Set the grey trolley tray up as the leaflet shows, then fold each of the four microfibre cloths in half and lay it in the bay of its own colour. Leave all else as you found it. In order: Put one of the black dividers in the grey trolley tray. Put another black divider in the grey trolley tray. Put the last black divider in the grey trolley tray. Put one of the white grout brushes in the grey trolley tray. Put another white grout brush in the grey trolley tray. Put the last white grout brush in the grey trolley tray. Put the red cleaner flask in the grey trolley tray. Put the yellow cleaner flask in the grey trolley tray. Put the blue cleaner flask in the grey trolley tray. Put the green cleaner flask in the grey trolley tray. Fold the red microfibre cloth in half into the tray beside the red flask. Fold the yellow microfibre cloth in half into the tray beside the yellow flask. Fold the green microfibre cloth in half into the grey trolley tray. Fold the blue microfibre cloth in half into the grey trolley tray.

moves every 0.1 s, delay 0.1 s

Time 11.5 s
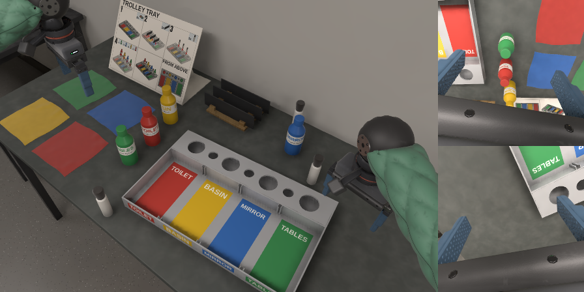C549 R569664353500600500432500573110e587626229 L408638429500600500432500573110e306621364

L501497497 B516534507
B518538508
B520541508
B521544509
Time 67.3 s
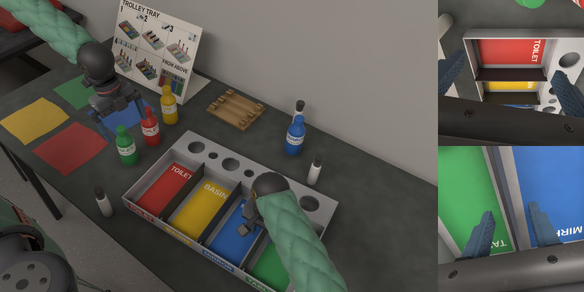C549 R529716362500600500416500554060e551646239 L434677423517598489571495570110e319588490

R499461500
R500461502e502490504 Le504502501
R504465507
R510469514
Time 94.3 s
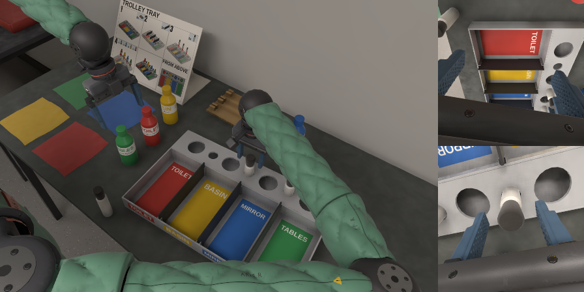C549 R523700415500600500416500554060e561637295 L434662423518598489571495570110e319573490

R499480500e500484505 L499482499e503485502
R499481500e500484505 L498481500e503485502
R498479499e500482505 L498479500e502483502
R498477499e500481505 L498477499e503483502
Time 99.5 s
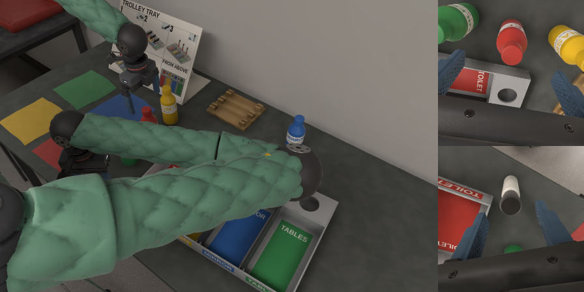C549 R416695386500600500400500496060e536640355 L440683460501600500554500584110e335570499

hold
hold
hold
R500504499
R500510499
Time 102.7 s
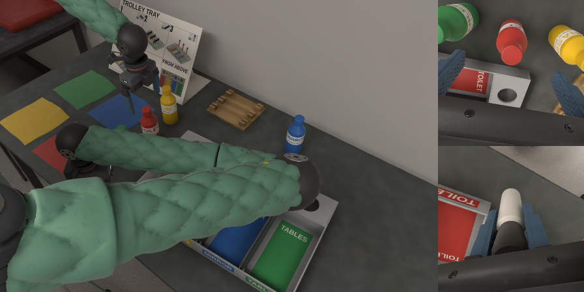C549 R416701386500600500400500496029e536641354 L440683460501600500554500584110e335570498

R522479512500505500500
R533488518500507500500
R542495523500509500500
R546499525500510500500e520483467
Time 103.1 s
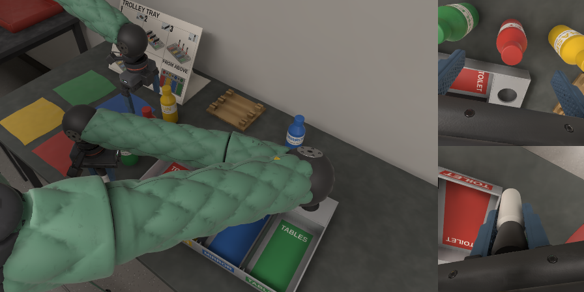C549 R427693393500600500400500504029e544634345 L440683459501600500554500584110e335570499

R545499525500510500500e517483471
R544499525500510499500e515486474
R543499525500510499500e513489476 L499499499
R545499526501510499500e510491478
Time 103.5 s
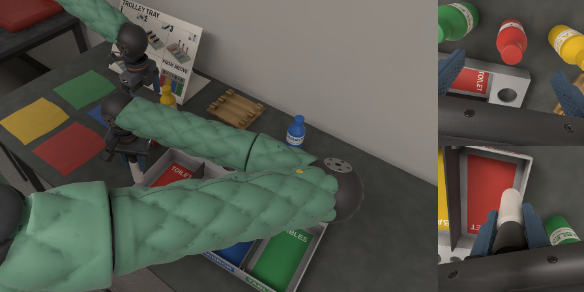C549 R446694404500600499402500519029e550628334 L440683459501600500554500584110e335570499

R544498526501510500500e508492481
R545498526500510500500e507493484
R545499525500510500500e505493488
R544499525501510499500e504494491
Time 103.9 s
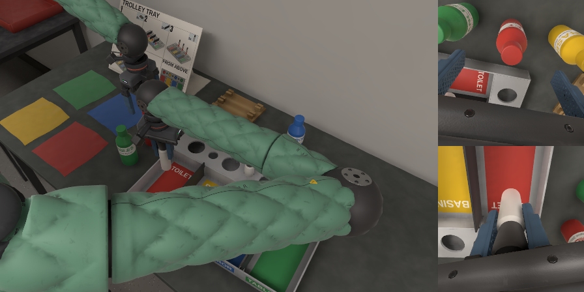C549 R465693415500600499406500533029e553624326 L440683459501600500554500584110e335570499

R543499525501510499500e503495494
R544498526500510500500
R542498525500509500500
R536499521501509500500
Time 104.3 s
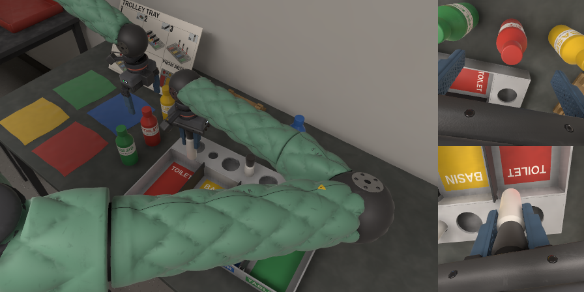C549 R483694426500600499411500546029e555622323 L440683459501600500554500584110e335570498

R526502514501507499500
R517505509500504499500
R510507506
R505511503
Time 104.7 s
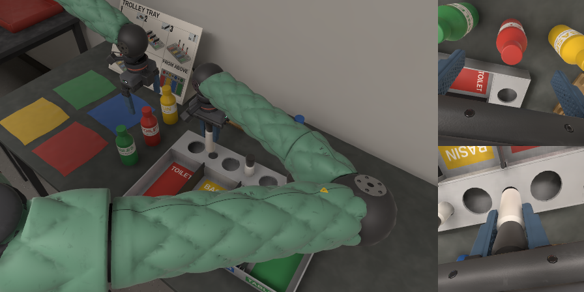C549 R494695432500600500416500554029e555623323 L440683459501600500554500584110e335570498

R501513500e497506505
R499512499e497506505
R499509499e498505504
hold
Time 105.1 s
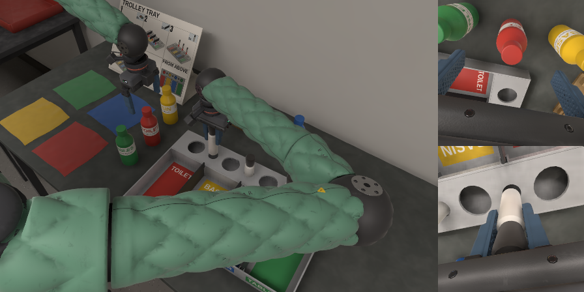C549 R495701433500600500416500554029e554625324 L440683459501600500554500584110e335570498

hold
hold
R499499499
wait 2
R500499499
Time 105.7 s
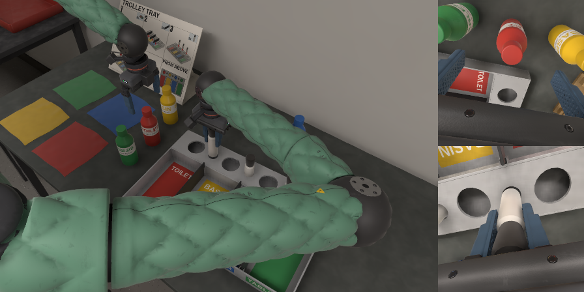C549 R495702433500600500416500554029e554625324 L440683459501600500554500584110e335570498

R500500500
R499502500
R499503500
R499503499
R499503499
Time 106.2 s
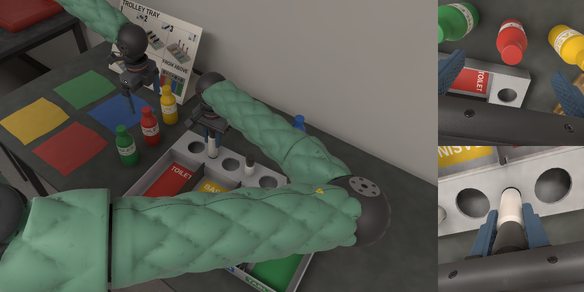C549 R495703433500600500416500554029e554626324 L440683459501600500554500584110e335570498

R499504499
R499504499
R499503499
R499502499
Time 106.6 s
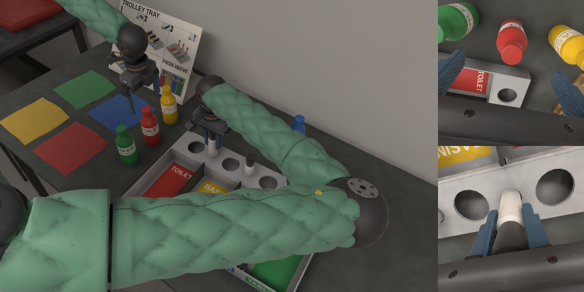C549 R495705433500600500416500554029e554627324 L440683459501600500554500584110e335570498

hold
hold
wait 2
R499501499
R499505499
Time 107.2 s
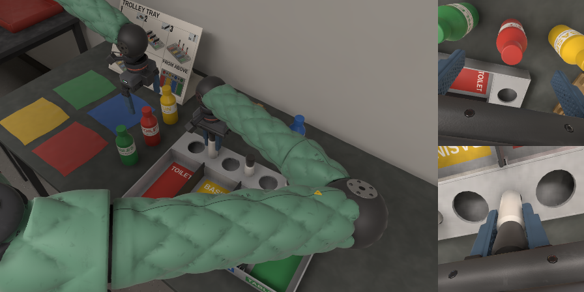C549 R495706433500600500416500554029e553627324 L440683459501600500554500584110e335570498

R500508499
R500510499
R500511499
R499511499
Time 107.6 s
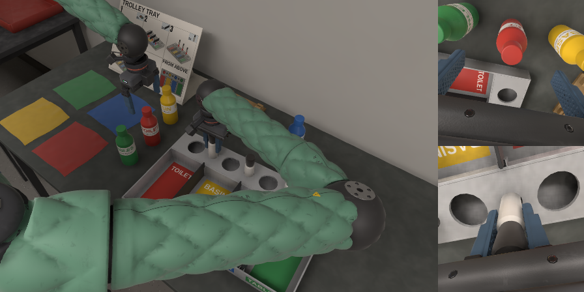C549 R495710433500600500416500554029e553630324 L440683459501600500554500584110e335570498

R499509500
R499507500
R499505499
R499503499
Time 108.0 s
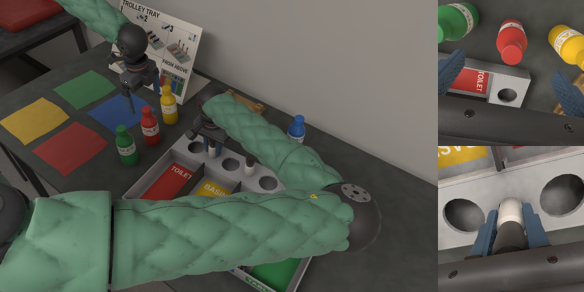C549 R495715433500600500416500554029e552632324 L440683459501600500554500584110e335570498

R500502499
R500502499
hold
hold
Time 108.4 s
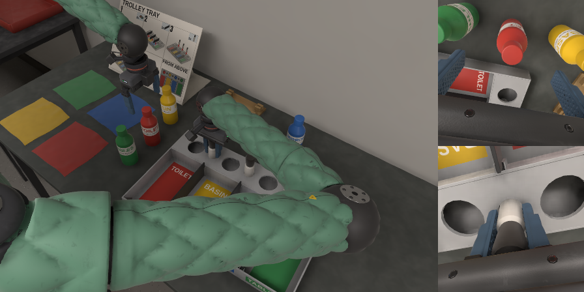C549 R495715433500600500416500554029e552632324 L440683459501600500554500584110e335570498

R500503499500500500531
hold
hold
hold
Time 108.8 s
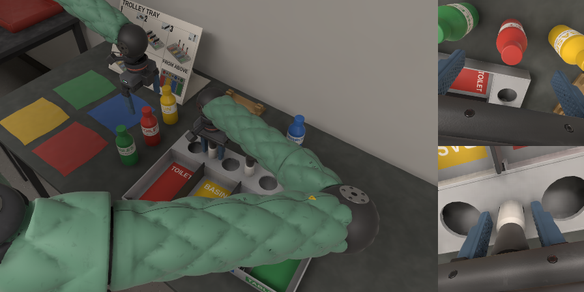C549 R495716433500600499416500554060e552633324 L440683459500600500554500584110e335570498

R499497499
hold
hold
hold
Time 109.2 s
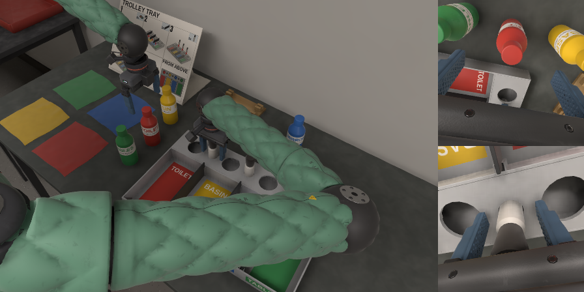C549 R495716433500600500416500554060e552632324 L440683459501600500554500584110e335570498

hold
R500490499e500495504 L500501499500500500470
R499480499e502490504 L499503499
R499469499 L499505499
R499463499 L499507499
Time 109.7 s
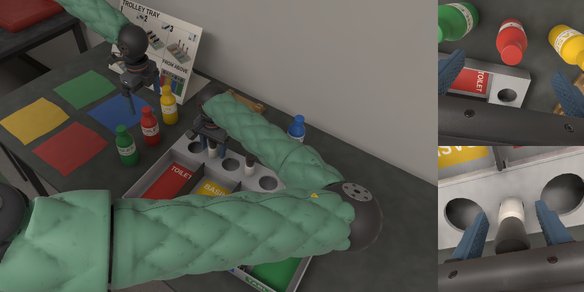C549 R495711433500600500416500554060e553628324 L440684459501600500554500584091e335571499

R500458500 L499507499
R501459500 L499508499
R508463501500499500500e503483502 L499508499
R513470502500497500500e503484501 L500507499
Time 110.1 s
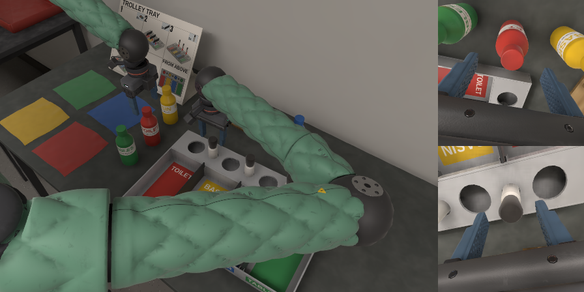C549 R495694433500600500415500553060e555621323 L440688459500600500554500584080e336573499

R516478503500491500500 L500507499
R516488503500485500500 L500508499
R520494504500482500500 L499508499
R523496505500482500500 L499507499
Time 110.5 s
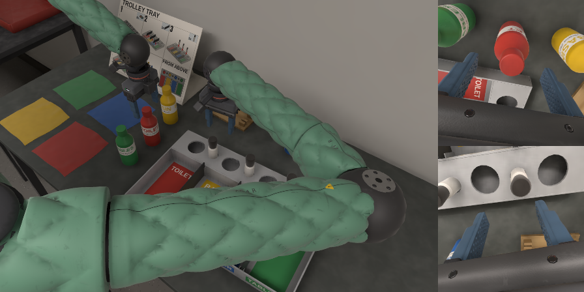C549 R502687435500600500408500539060e556617321 L440692459500600500554500584080e337575499

R525496505500482500500 L500507499e510505500
R526497506500482500500 L500507499
R527497506500482500500 L499507499
R528497506500482499500 L498508500
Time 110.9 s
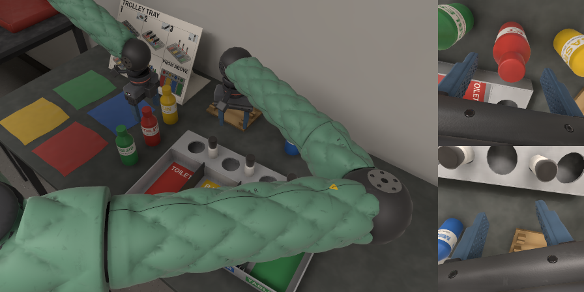C549 R513686438500600500401500514060e557615320 L441695459500600500554500584080e338577499

R528497506500482499500e500495504 L499508500
R527497506500482500500e500494505 L499508499
R527497506500482500500 L499507499
R527497506500482500500 L499507499
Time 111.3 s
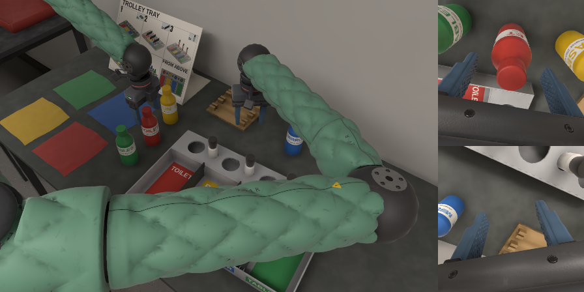C549 R525686440500600500401500487060e558612319 L440699459500600500554500584080e339579500

R527497506501482499500 L499507500
R527496506501481499500 L499508500
R527497506500482500500 L499508499
R527497506500482500500 L499508499e504516501
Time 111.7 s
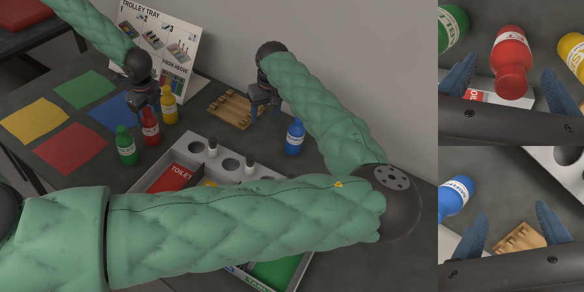C549 R537685443500600500408500461060e558611319 L441703460500600500554500584080e340581500

R526497506500482499500 L499507499e501522501
R526496506500482499500 L499507500e500522501
R526497506500482500500 L498508500e503518500
R527496506500482500500 L499507500e505512500
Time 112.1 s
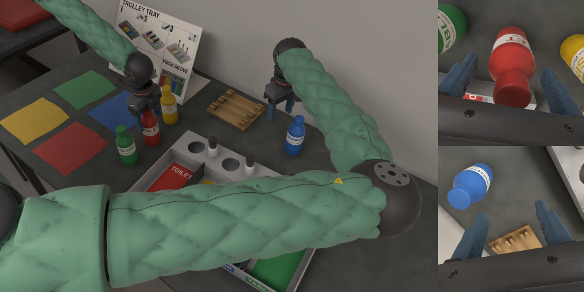C549 R549684446500600500421500439060e558610320 L441707460500600500554500584080e339588500

R528498506500481499500 L499509499
R527496506501482499500 L499507499
R521498505500486500500 L499506499
R516497504500489500500 L499503499
